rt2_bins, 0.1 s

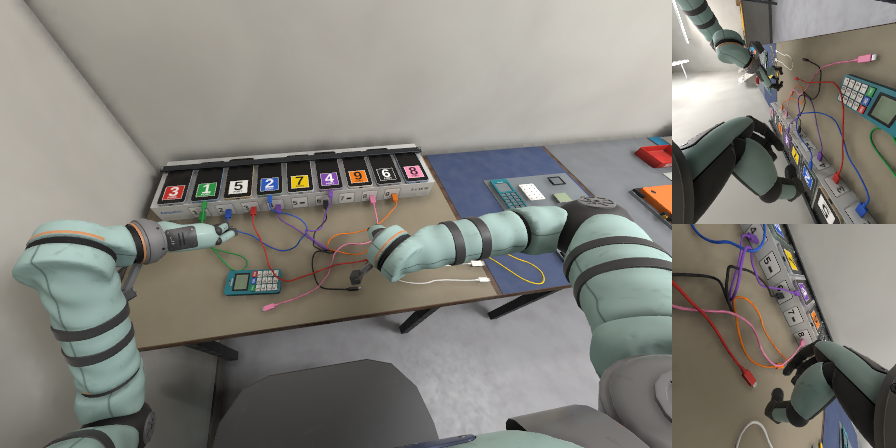R 418 -172 818, 1 -28 -96, 100 6 0, 12, tips 14 22 91, 15 57 91, 5 36 62. L 443 173 935, 71 0 -71, 0 100 0, 14, tips 14 -21 90, 14 -58 91, 5 -36 62. Base. Head -9 46. Camera 152 -12 1330, 57 -10 -82, -15 -99 2

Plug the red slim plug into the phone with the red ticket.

0 128 128 125 128 128 128 217 128 128 128 128 128 128 128 128 128 128 128 128 128 128 128 210 128 128 128 128 128 128 128 128 128 128 128 128 128 128
